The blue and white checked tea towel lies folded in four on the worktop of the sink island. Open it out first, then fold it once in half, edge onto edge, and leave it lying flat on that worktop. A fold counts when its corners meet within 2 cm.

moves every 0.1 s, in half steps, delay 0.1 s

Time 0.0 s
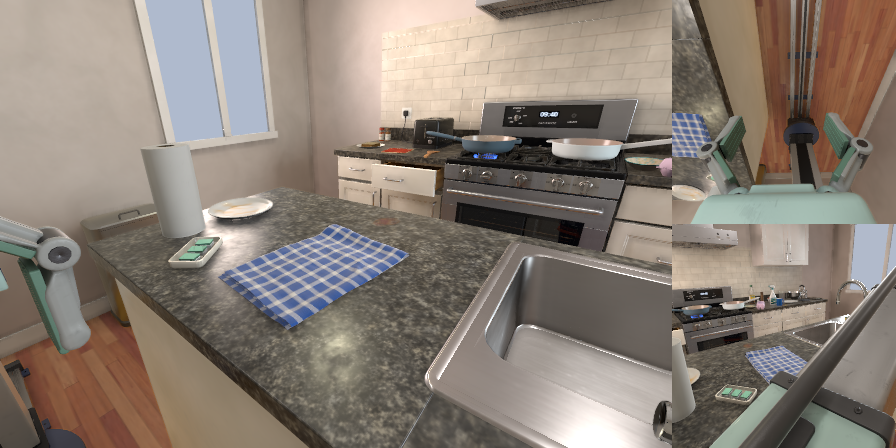C522 R458528269500600500438500421096e437479280

hold
B501500502
B504500506
B509500512
B515500518
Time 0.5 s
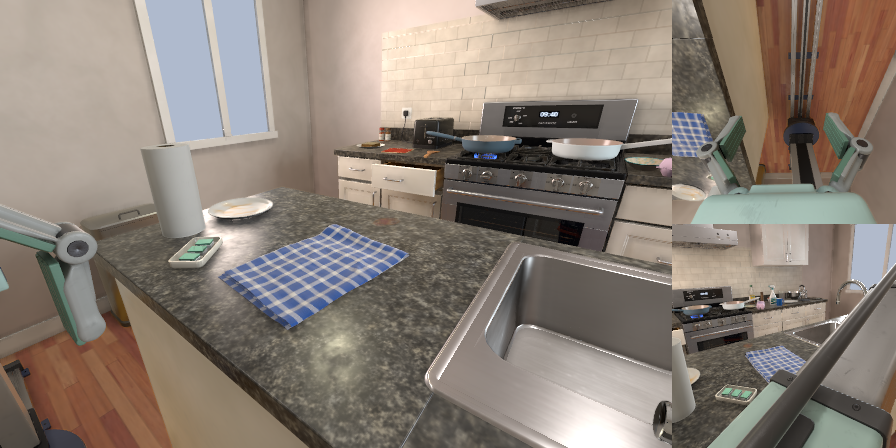C522 R460528271500600500439500420096e438479281

B520499524
B524499530
B529498536
B534497541
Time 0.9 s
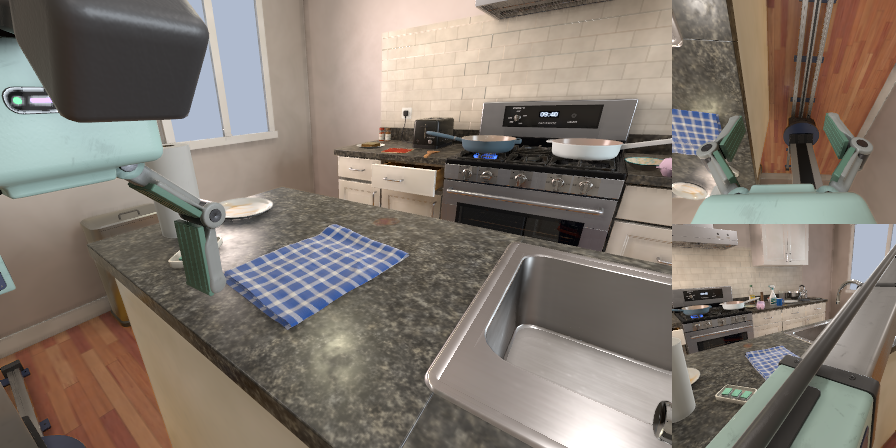C522 R475528282500600500446500416096e450479289

B538496546
B543493551
B548491556
B552489560
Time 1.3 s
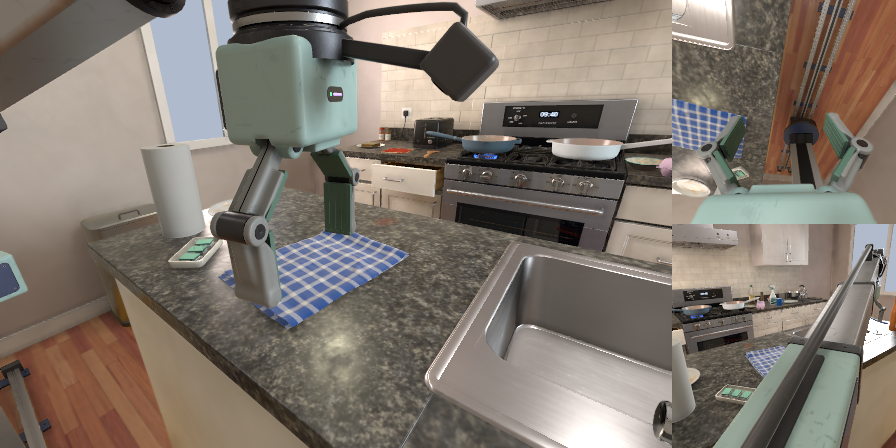C522 R498528302500600500458500409096e472479305

B555485563
B558480566
B561477569
B563473571
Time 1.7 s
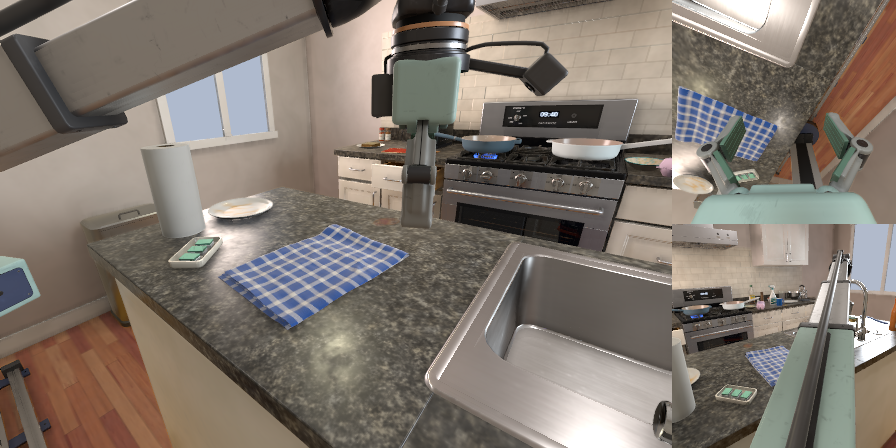C522 R524528329500600500477500403096e497479327

B563468573
B563464574
B562460575
B561456576
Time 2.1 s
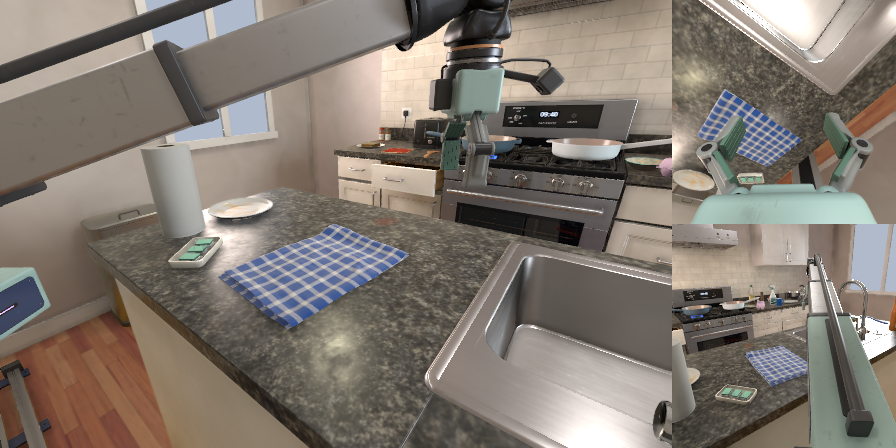C522 R545528361500600500498500400096e519479353

B558453576
B554450575
B549448574
B545448572
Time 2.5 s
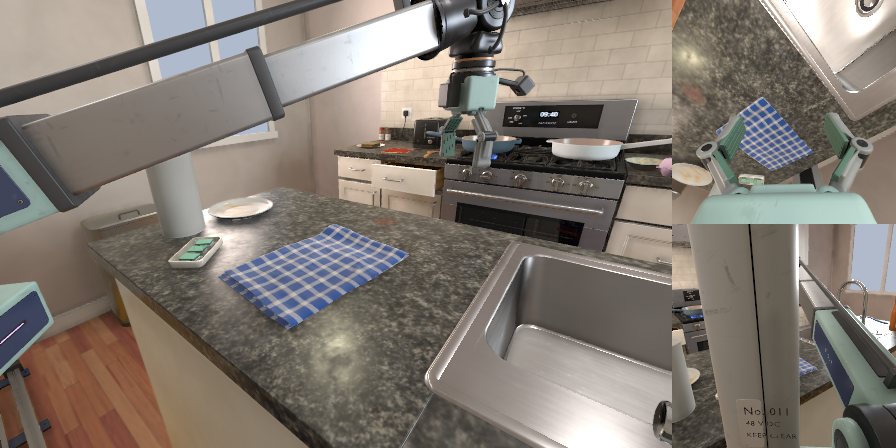C522 R556528390500600500521500402096e533479378

B541448570
B536448567
B531450564
B526452560
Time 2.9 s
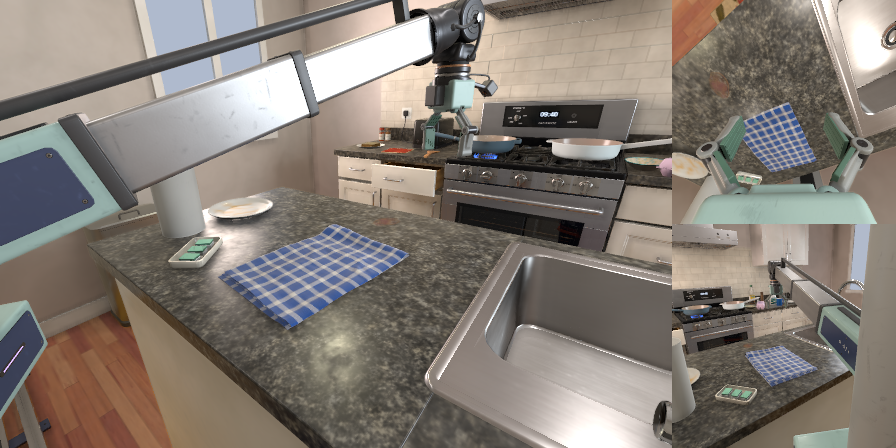C522 R555528412500600500539500408096e535479399

B521455557
B518459552
B515463548
B511466543
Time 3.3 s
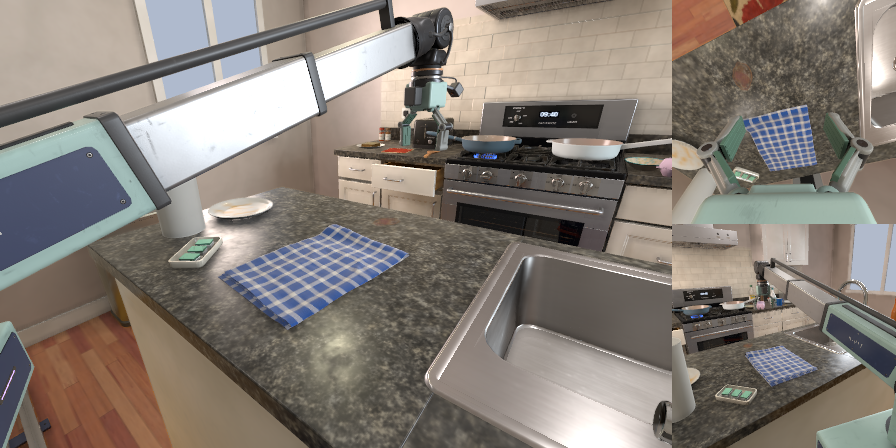C522 R547528430500600500555500417096e531479412

B508470537
B507475531
B505480526
B503485521
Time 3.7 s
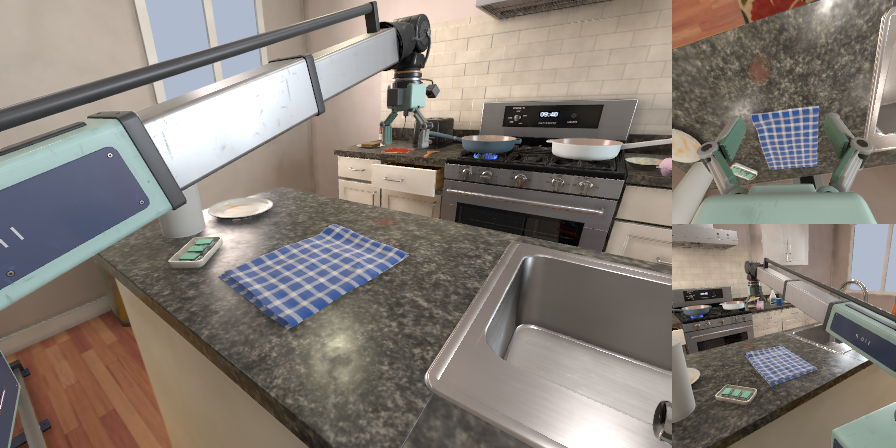C522 R539528439500600500564500423096e524479420

B502490515
B501494508
hold
hold
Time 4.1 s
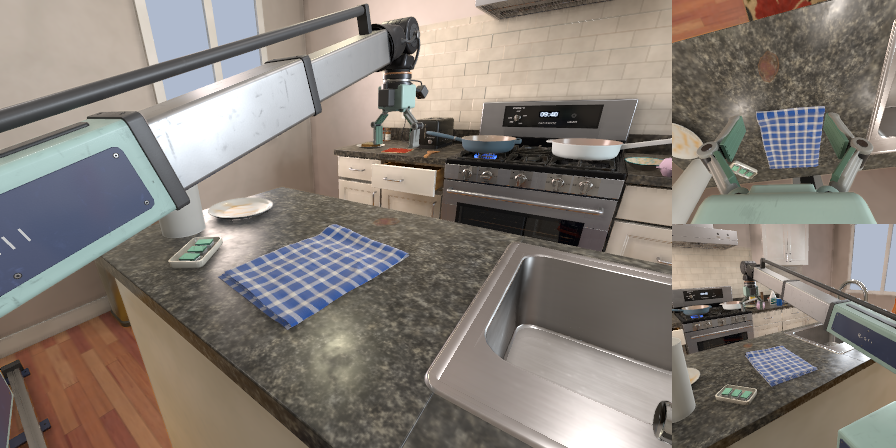C522 R535528442500600500567500426096e520479423

hold
hold
R485512483500484500500
R468526466500468500500
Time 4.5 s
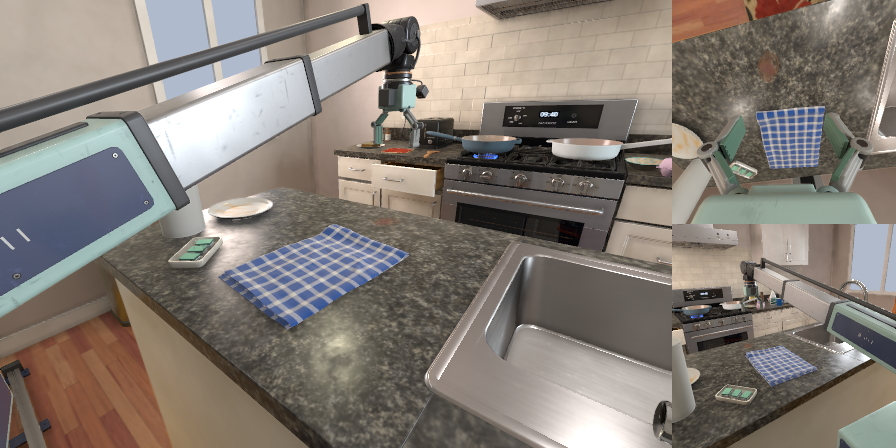C522 R535528442500600500567500425096e521479423

R455536453500456500500
R452538448500454500500
R452538448500452500500
R452538448500452500500
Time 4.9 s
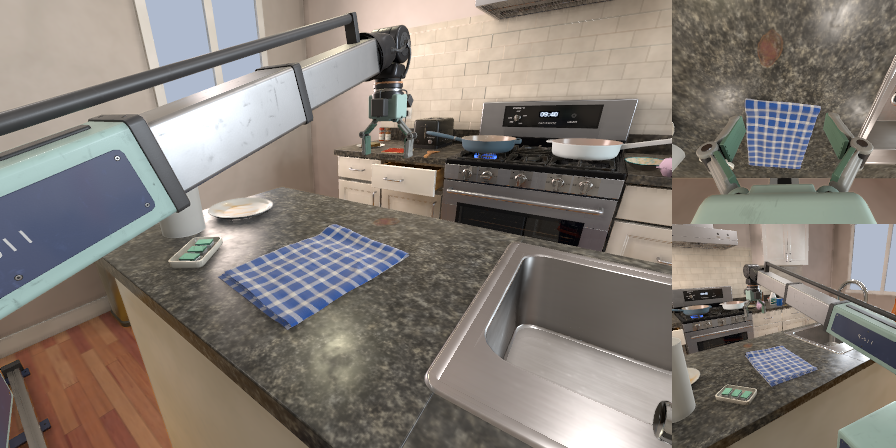C522 R528534434500600500583500444096e515483416

R452538448500452500500
R452538448500454500500
R452538448500454500500
R452538448500452500500
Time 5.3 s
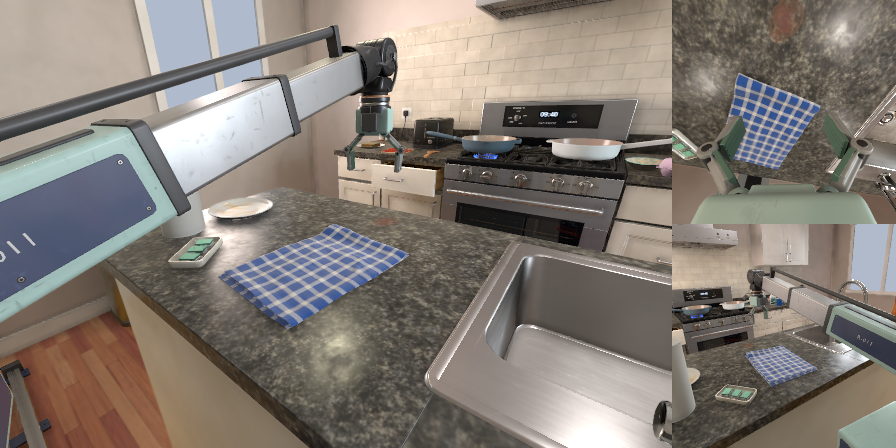C522 R520541425500600500595500469096e506489407

R452538448500452500500
R452538448500452500500
R452538448500454500500
R452538448498454500500
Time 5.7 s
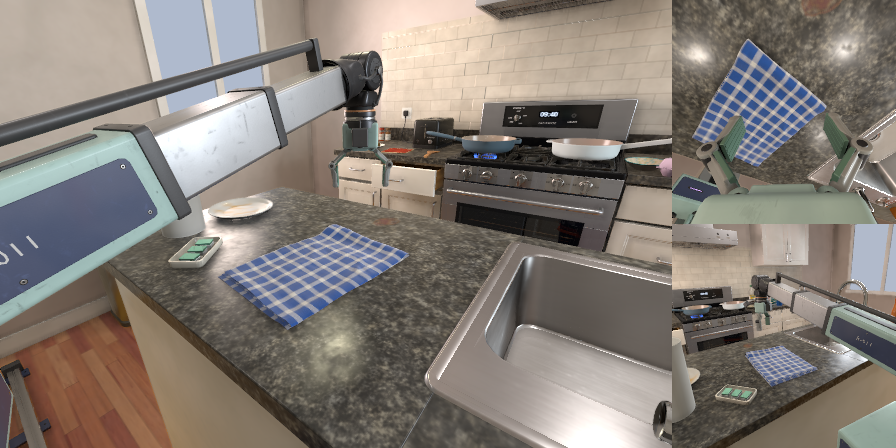C522 R511547417500600501600500497096e498496398

R452540448498452500500
R452538448500452500500
R452538448500452500500
R452538448500454500500
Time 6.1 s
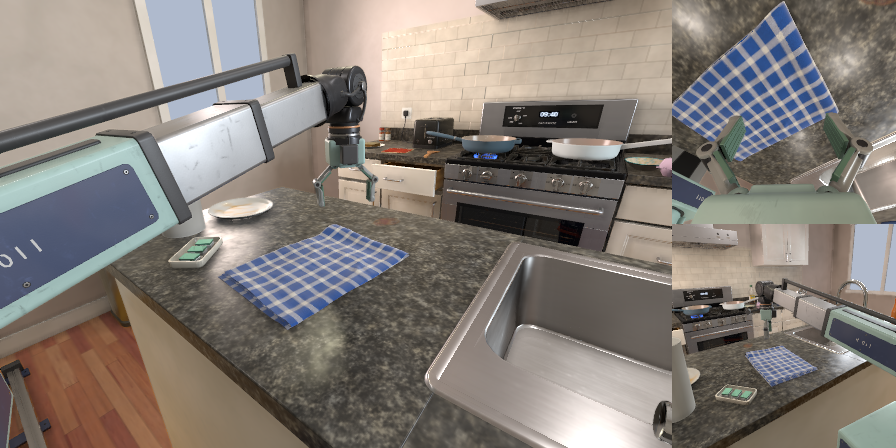C522 R503554408500600500597500525096e490502389

R452538448500454500500
R452538448500452500500
R452538448500452502500
R454540450500454502500
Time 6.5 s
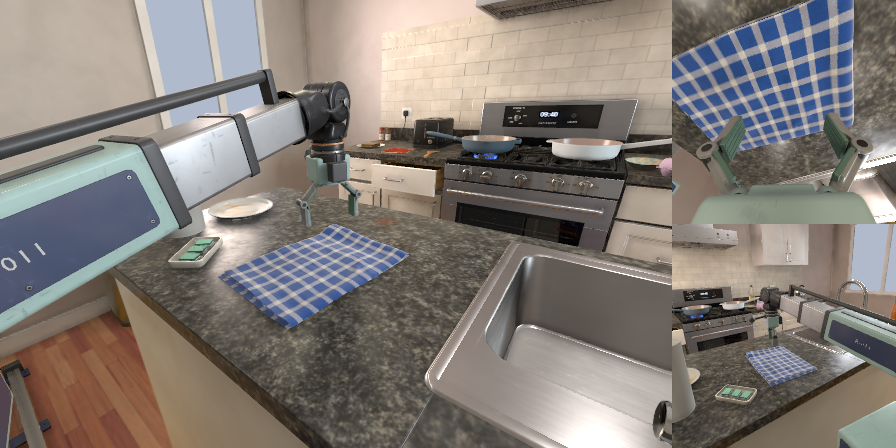C522 R495560399500600500586499551096e482508380

R461550457500460500500
R468562466500468500500
R480576478
R491580491
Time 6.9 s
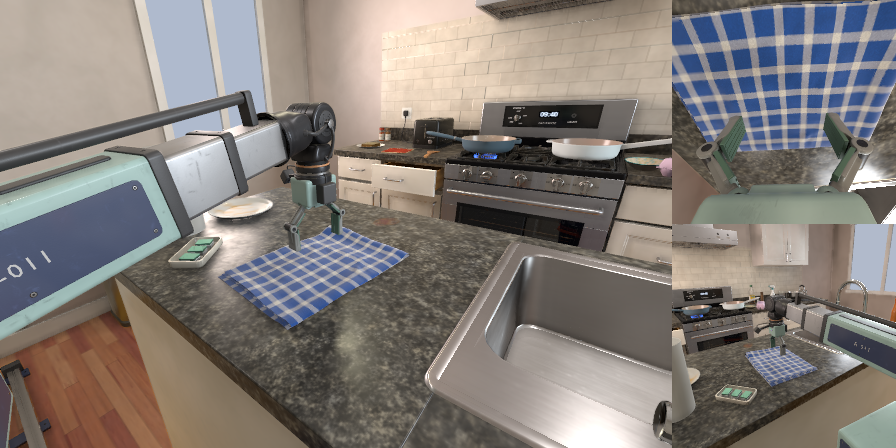C522 R488569392500600500573500569096e475515372

R496570498500498500500
R500552500
R500530500
hold
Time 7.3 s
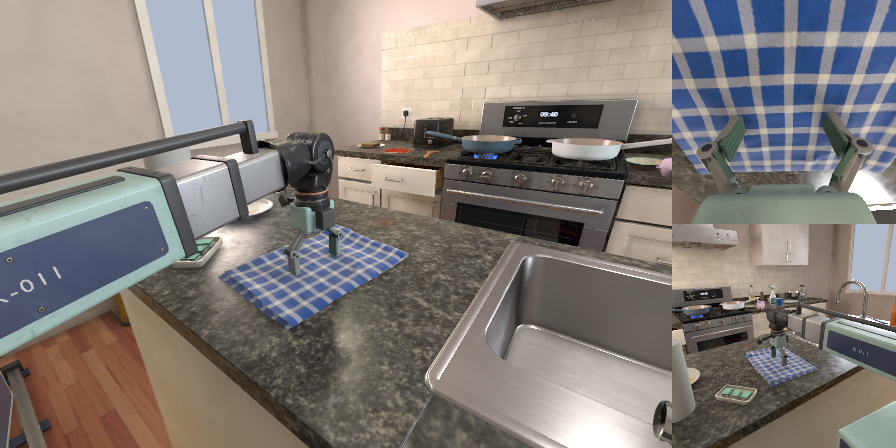C522 R487580392500600500571500570096e474525371

hold
hold
R500506500
R500508500
R500508500
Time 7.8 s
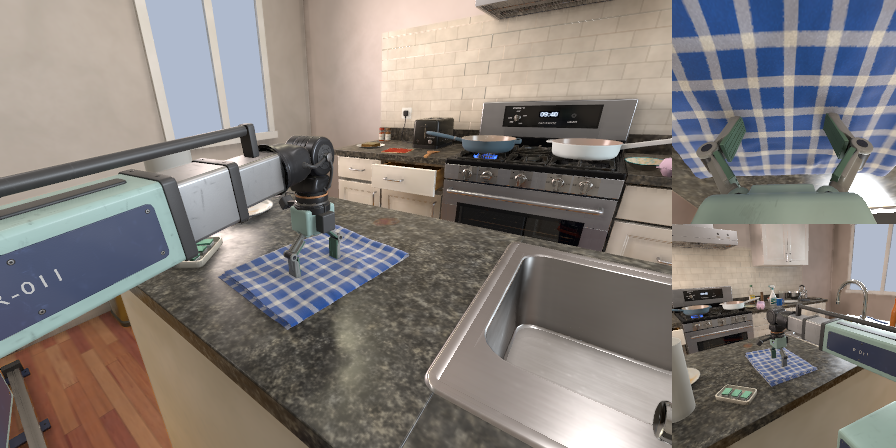C522 R487581392500600500571500570096e474527371

hold
hold
R487506511500496500500
R474506522500492500500
R464506531500490500500
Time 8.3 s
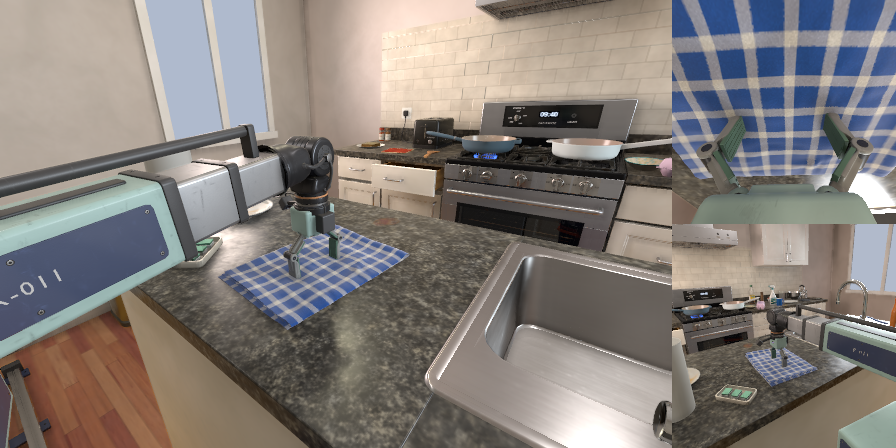C522 R487582392500600500571500571096e473527371

R459504535500488500500
R459504535500488500500
R459504535500488500500
R457502535500490500500
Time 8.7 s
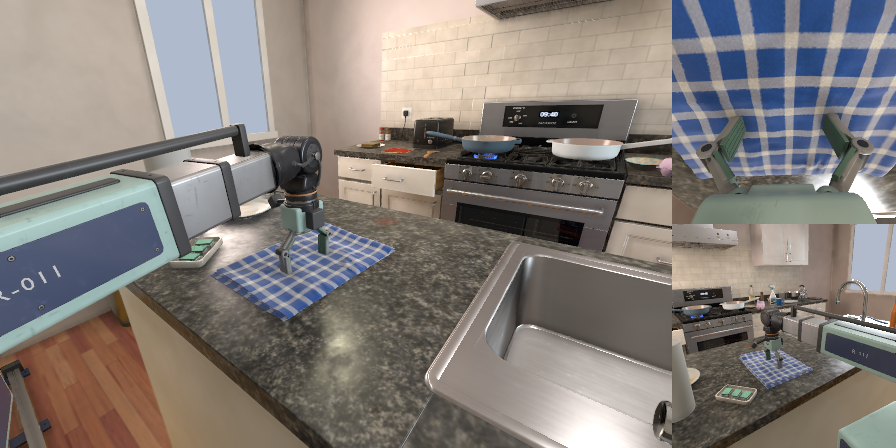C522 R481582397500600500566500575096e468527375

R459498533500490500500
R470476524
R483452511500496502490
R481436485500498502460
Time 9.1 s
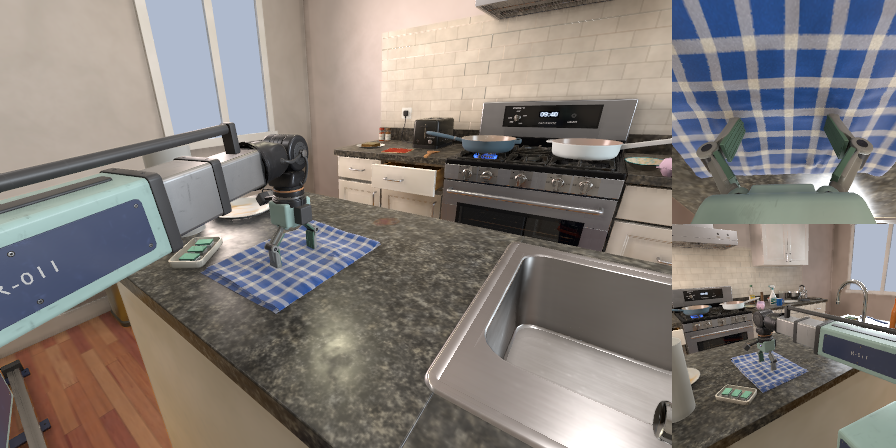C522 R475581402501600500562500578096e463526380

R471440462500500500460
R452456438500500500460
R441474423500500500483
R436486415
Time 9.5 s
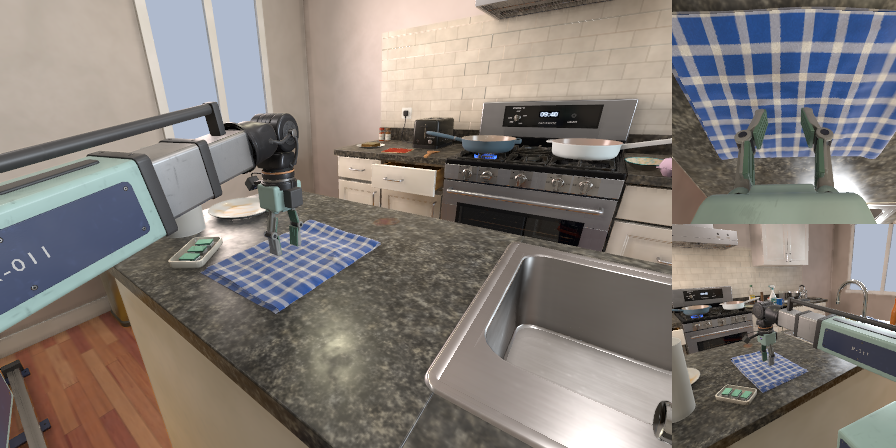C522 R470571398500600500562500579044e459518376

R434488411500502500500
R432488411
R436490415
R454494440
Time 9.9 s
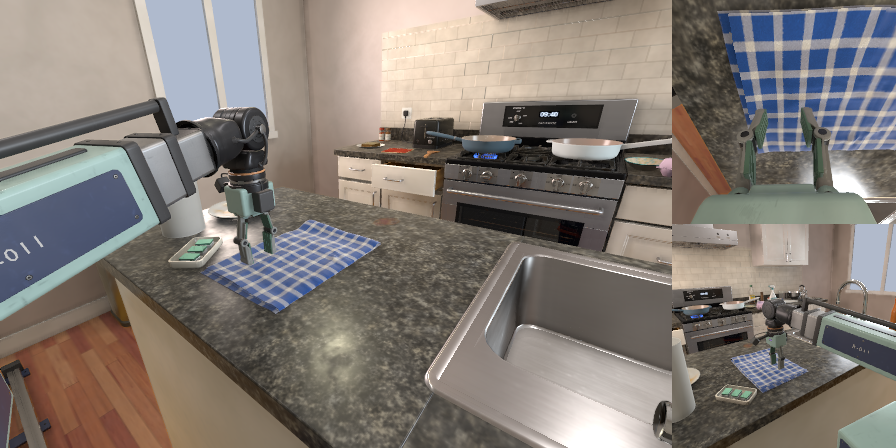C522 R459568383500600500562500578043e448516361

hold
hold
hold
R500500500
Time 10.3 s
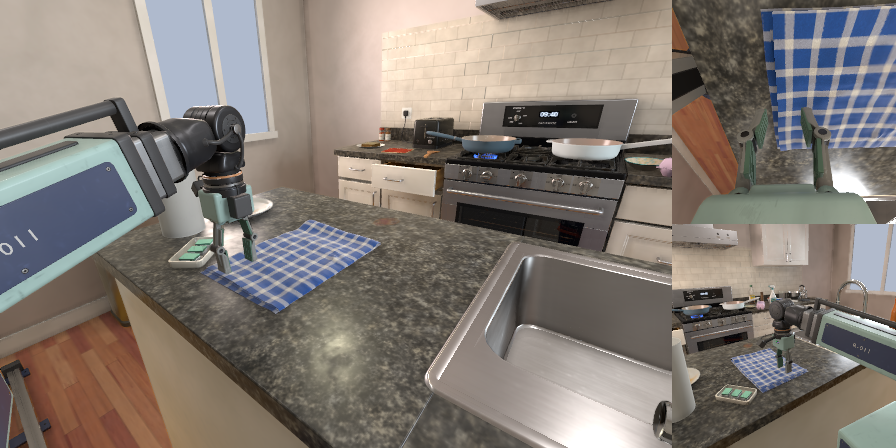C522 R453567376500600500562500578043e443516353

hold
R504516502
R510542505
R514560507
R510558507
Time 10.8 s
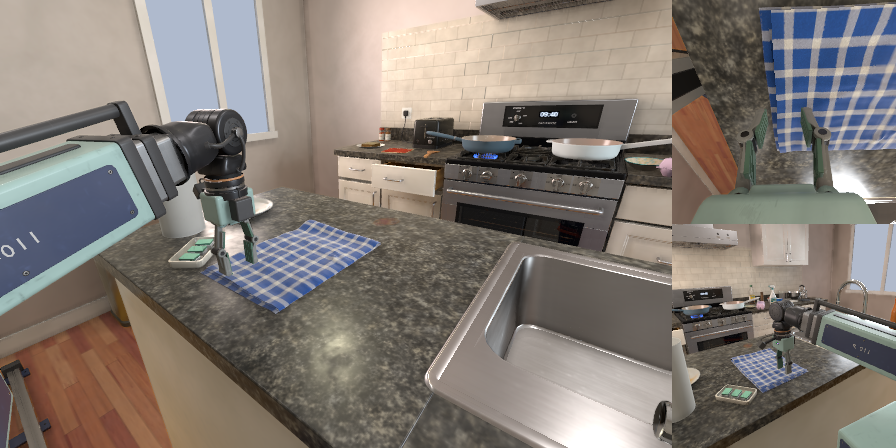C522 R454570376500600500562500578043e444518353

R506542504
R502522502
R504508502500500500489
R506500506
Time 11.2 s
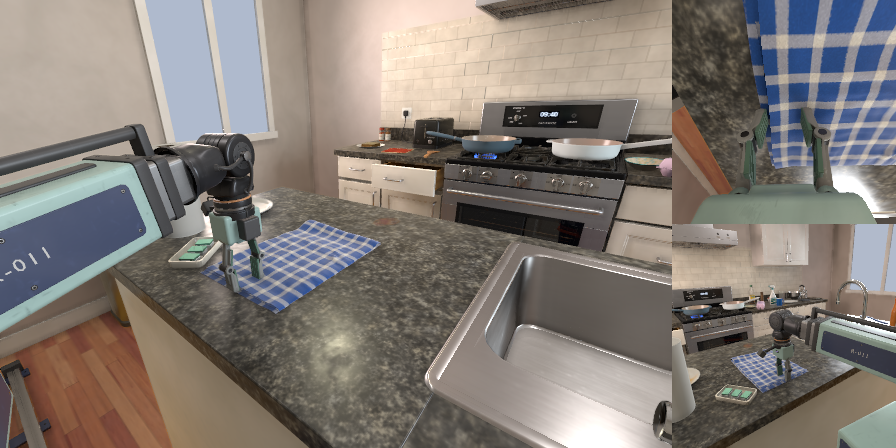C522 R455578377500600500562500578043e445524354

R507500511500500500490
R509500513
R509502511500500500490
R511502513500502500490
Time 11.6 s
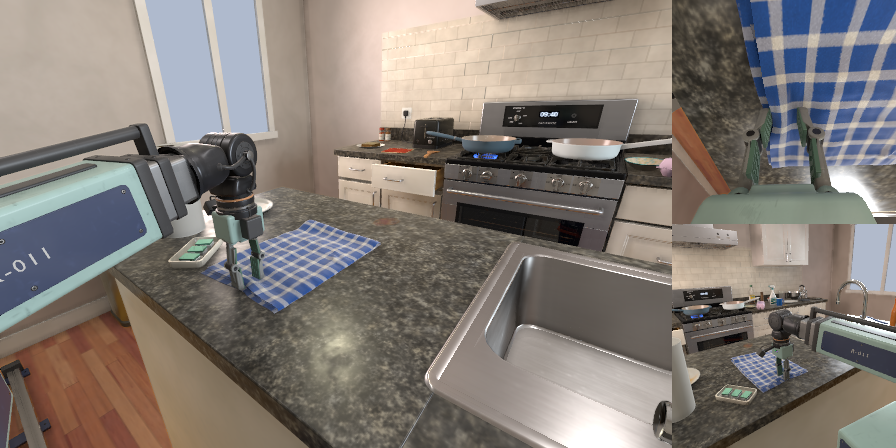C522 R456578378500600500562500578033e446524355

R511502513500502500490
R511504515
R507504511500500500490
R505504508500500500490
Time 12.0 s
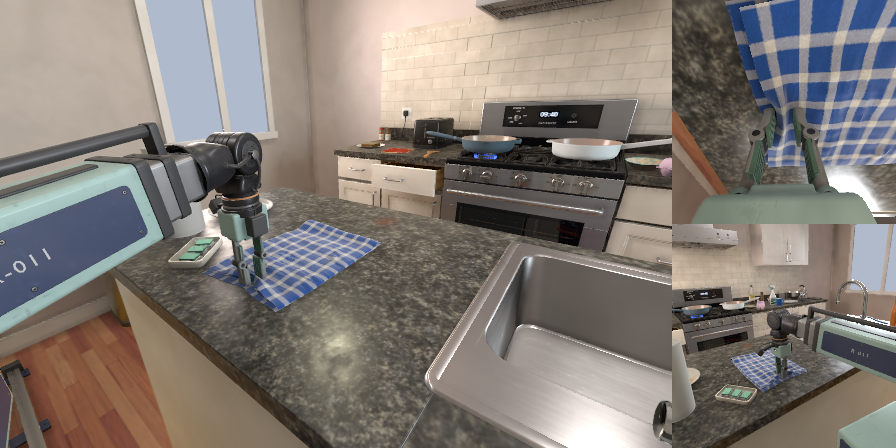C522 R458578380500600500563500578023e447524357

R504496504500500500490
R502480504500500500490
R502464502500500500493
R502452504500500500486
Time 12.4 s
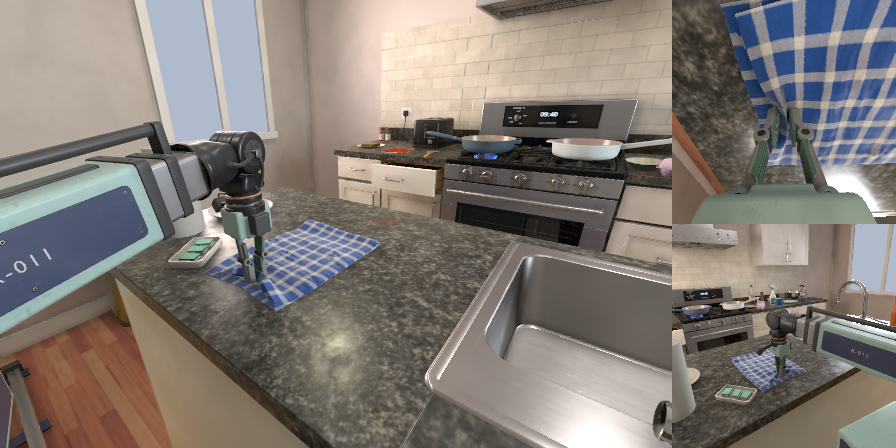C522 R459577381500600500563500578014e448523358

R504450504
R504452504
R502460502
hold
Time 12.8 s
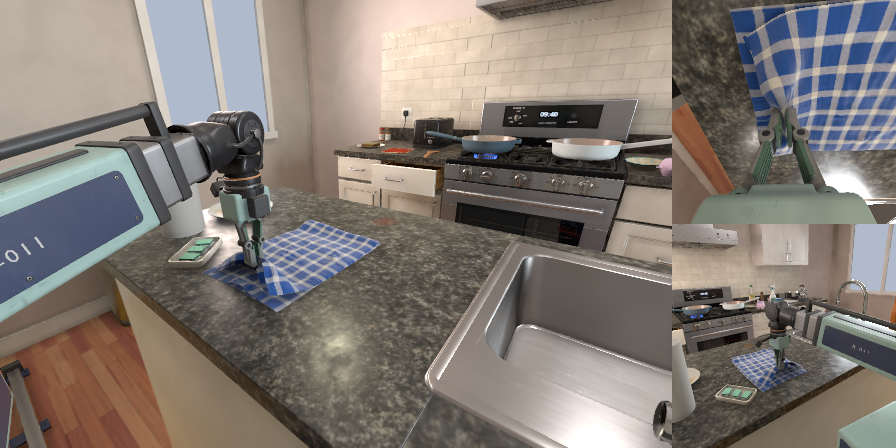C522 R459569382500600500563500578005e448517359

R500490500
R500498500
hold
hold
hold
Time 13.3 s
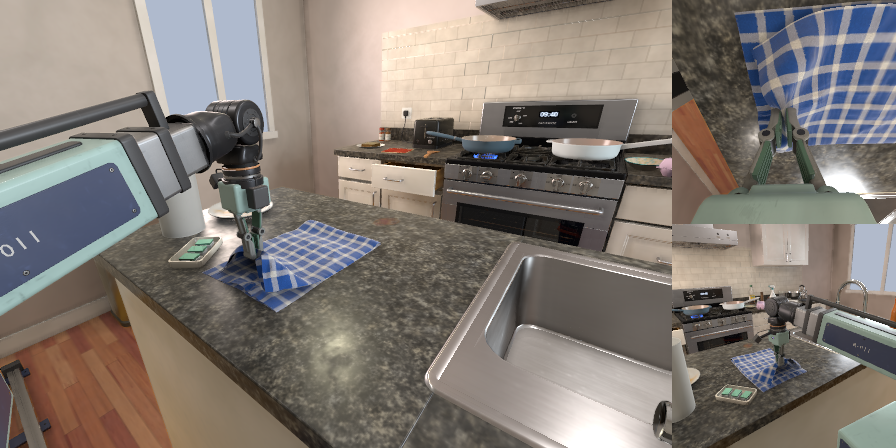C522 R459566382500600500563500578005e449514360

hold
R513458517
R526416534
R540384551
R546382558
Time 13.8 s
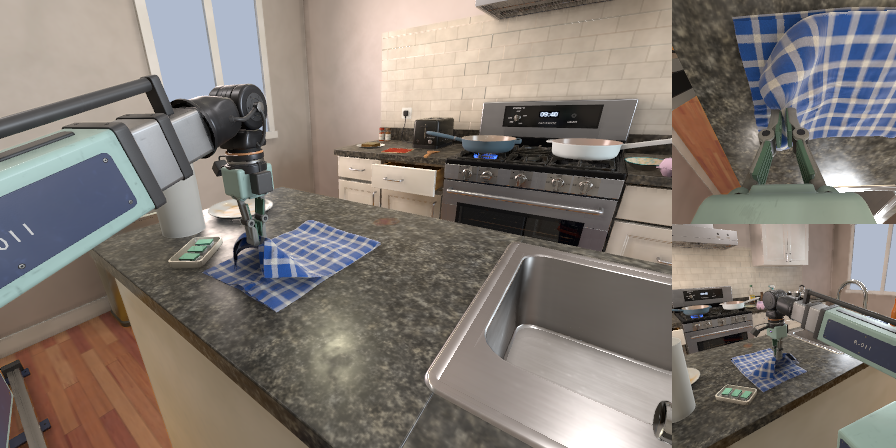C522 R462557385500600500563500578005e450509362

R553388566
R559394575
R566404583
R571414592
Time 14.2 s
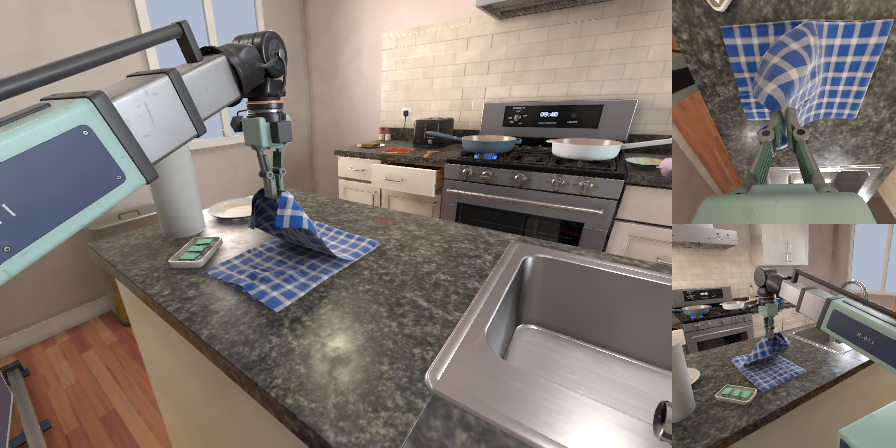C522 R471539396500600500563500578005e459493374

R575424596
R579434600
R581444602
R583452604
